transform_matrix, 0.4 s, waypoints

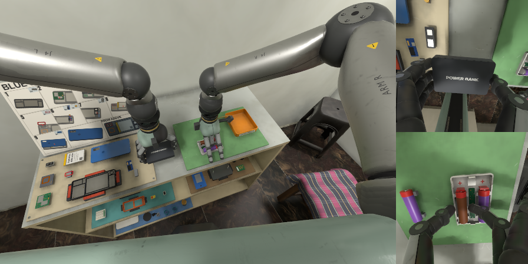R 509 -83 31, 1 0 -100, -97 -23 -1, 22, tips 0 -21 145, 23 101 130, 0 18 146, -23 101 130. L 437 109 96, -1 1 -100, 24 -97 -1, 94, tips 0 57 146, 23 -55 147, 0 -55 147, -23 -55 147. Base. Camera 128 -6 626, 58 -5 -81, -9 -100 0
right matrix: 0.230 -0.973 0.008 0.509 -0.973 -0.230 0.000 -0.083 0.002 -0.007 -1.000 0.031; gripper: 0.022; thumb: 0.000 -0.021 0.145; index: 0.023 0.101 0.130; middle: 0.000 0.018 0.146; ring: -0.023 0.101 0.130
left matrix: 0.970 0.241 -0.006 0.437 0.241 -0.970 0.012 0.109 -0.003 -0.013 -1.000 0.096; gripper: 0.094; thumb: 0.000 0.057 0.146; index: 0.023 -0.055 0.147; middle: 0.000 -0.055 0.147; ring: -0.023 -0.055 0.147
base: 0.000 0.000 0.000

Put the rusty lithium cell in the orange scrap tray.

right matrix: 0.229 -0.973 0.009 0.509 -0.973 -0.230 -0.001 -0.083 0.003 -0.008 -1.000 0.030; gripper: 0.010; thumb: 0.000 -0.013 0.145; index: 0.023 0.103 0.129; middle: 0.000 0.014 0.146; ring: -0.023 0.103 0.129
left matrix: 0.970 0.241 -0.006 0.437 0.241 -0.970 0.012 0.108 -0.003 -0.013 -1.000 0.096; gripper: 0.079; thumb: 0.000 0.022 0.143; index: 0.023 -0.035 0.147; middle: 0.000 -0.034 0.147; ring: -0.023 -0.034 0.147
